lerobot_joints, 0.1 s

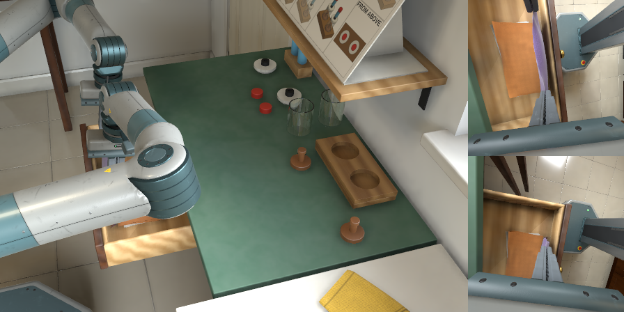R joints 103 12 -99 115 -71 77 10, 411 39 811, -17 0 -98, -98 1 17, 2. L joints 99 53 -96 131 105 -90 -13, 412 243 810, -18 0 -98, -98 1 18, 2. Torso joints 520. Base. Camera 410 -916 1720, 23 72 -66, 96 -29 1
{"right_j1.pos": 103.1, "right_j2.pos": 11.5, "right_j3.pos": -99.0, "right_j4.pos": 115.0, "right_j5.pos": -71.1, "right_j6.pos": 77.2, "right_j7.pos": 10.1, "right_grip.pos": 2, "left_j1.pos": 99.5, "left_j2.pos": 53.3, "left_j3.pos": -96.0, "left_j4.pos": 131.1, "left_j5.pos": 105.1, "left_j6.pos": -89.7, "left_j7.pos": -13.1, "left_grip.pos": 2, "t1.pos": 520.1, "forward.pos": 0.0, "left.pos": 0.0, "turn_left.pos": 0.0}

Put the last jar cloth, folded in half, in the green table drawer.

{"right_j1.pos": 102.0, "right_j2.pos": 11.6, "right_j3.pos": -99.9, "right_j4.pos": 113.0, "right_j5.pos": -72.5, "right_j6.pos": 77.3, "right_j7.pos": 8.2, "right_grip.pos": 0, "left_j1.pos": 98.4, "left_j2.pos": 52.7, "left_j3.pos": -96.6, "left_j4.pos": 128.8, "left_j5.pos": 103.3, "left_j6.pos": -89.2, "left_j7.pos": -14.8, "left_grip.pos": 0, "t1.pos": 519.9, "forward.pos": 0.0, "left.pos": 0.2, "turn_left.pos": 0.0}
